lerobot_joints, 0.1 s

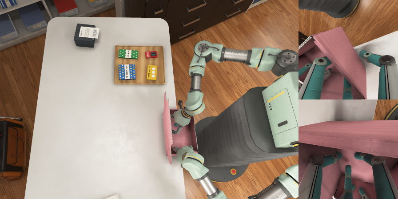R joints 71 27 -94 107 -151 82 93, 505 -37 885, 32 21 -93, -83 53 -17, 36, tips 0 -26 147, 23 13 146, -22 13 147. L joints 60 36 -72 102 -132 92 123, 477 104 895, 0 -33 -95, 0 95 -33, 36, tips 0 40 146, 17 -11 145, -13 -11 146. Torso joints 437. Base. Camera 746 259 2100, -9 -35 -93, -100 5 8
{"right_j1.pos": 70.6, "right_j2.pos": 26.6, "right_j3.pos": -93.7, "right_j4.pos": 106.5, "right_j5.pos": -151.4, "right_j6.pos": 81.8, "right_j7.pos": 93.2, "right_grip.pos": 25, "right_thumb_x.pos": 0.0, "right_thumb_y.pos": -25.9, "right_thumb_z.pos": 146.5, "right_index_x.pos": 22.5, "right_index_y.pos": 13.3, "right_index_z.pos": 146.3, "right_middle_x.pos": -22.1, "right_middle_y.pos": 12.8, "right_middle_z.pos": 146.5, "left_j1.pos": 59.8, "left_j2.pos": 36.4, "left_j3.pos": -72.0, "left_j4.pos": 101.9, "left_j5.pos": -131.8, "left_j6.pos": 92.0, "left_j7.pos": 122.6, "left_grip.pos": 25, "left_thumb_x.pos": 0.0, "left_thumb_y.pos": 40.5, "left_thumb_z.pos": 145.5, "left_index_x.pos": 17.4, "left_index_y.pos": -11.3, "left_index_z.pos": 144.7, "left_middle_x.pos": -12.9, "left_middle_y.pos": -10.8, "left_middle_z.pos": 146.4, "t1.pos": 437.2, "forward.pos": 0.0, "left.pos": 0.0, "turn_left.pos": 0.0}

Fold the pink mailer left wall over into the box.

{"right_j1.pos": 69.5, "right_j2.pos": 26.6, "right_j3.pos": -94.0, "right_j4.pos": 106.0, "right_j5.pos": -152.1, "right_j6.pos": 81.0, "right_j7.pos": 93.5, "right_grip.pos": 38, "right_thumb_x.pos": 0.0, "right_thumb_y.pos": -26.0, "right_thumb_z.pos": 146.5, "right_index_x.pos": 46.3, "right_index_y.pos": 26.1, "right_index_z.pos": 150.5, "right_middle_x.pos": -21.6, "right_middle_y.pos": 12.6, "right_middle_z.pos": 146.0, "left_j1.pos": 59.1, "left_j2.pos": 37.1, "left_j3.pos": -71.2, "left_j4.pos": 101.9, "left_j5.pos": -131.0, "left_j6.pos": 91.2, "left_j7.pos": 121.9, "left_grip.pos": 10, "left_thumb_x.pos": 0.0, "left_thumb_y.pos": 17.5, "left_thumb_z.pos": 138.5, "left_index_x.pos": -9.6, "left_index_y.pos": 5.7, "left_index_z.pos": 125.7, "left_middle_x.pos": 16.1, "left_middle_y.pos": 9.3, "left_middle_z.pos": 122.4, "t1.pos": 436.9, "forward.pos": -0.1, "left.pos": 0.1, "turn_left.pos": 0.0}
